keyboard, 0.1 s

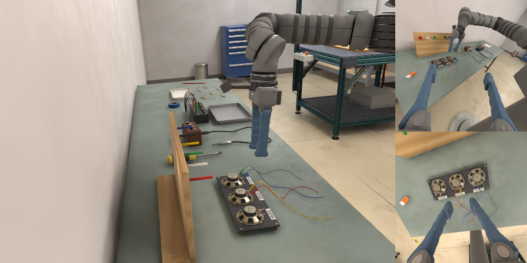R 139 352 761, -8 99 -10, -7 10 99, 45. L 486 209 532, -70 29 65, 65 -11 75, 124. Camera 505, -2 37 93, 100 6 0

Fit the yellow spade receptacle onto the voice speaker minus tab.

esc
